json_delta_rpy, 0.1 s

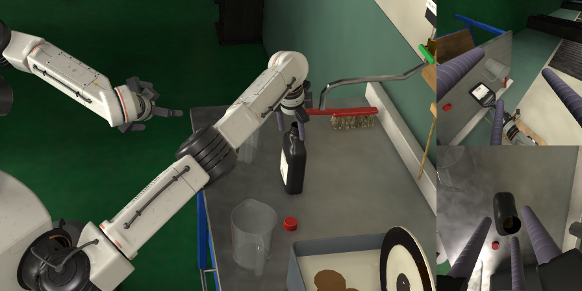R 884 -259 216, 31 0 -95, 95 -1 31, 64. L 607 22 311, 78 26 -56, 30 63 71, 116. Camera -372 -929 1233, 63 48 -61, 61 -79 1

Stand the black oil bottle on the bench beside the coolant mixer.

{}
